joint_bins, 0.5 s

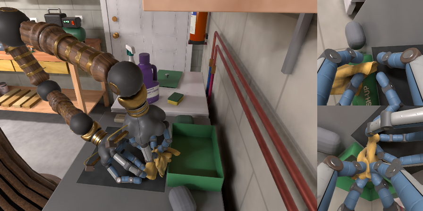R joints -44 83 98 64 111 76 55, 873 5 150, 17 24 -96, -20 96 21, 10, tips 0 -23 176, 12 -5 180, 4 7 177, -15 -3 178. L joints 26 19 -61 91 -17 -42 82, 834 -11 48, 88 -20 -43, -45 -62 -64, 45, tips 0 32 179, 32 0 179, 1 -33 179, -31 0 179. Torso joints 434. Base. Camera 1006 -459 610, -21 82 -52, 97 25 0

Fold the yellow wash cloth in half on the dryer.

128 128 128 128 128 128 128 0 128 128 128 128 128 128 128 128 128 128 128 128 118 133 132 128 131 104 134 58 128 128 128 128 128 128 128 128 128 128 128 128 128 128 128 128
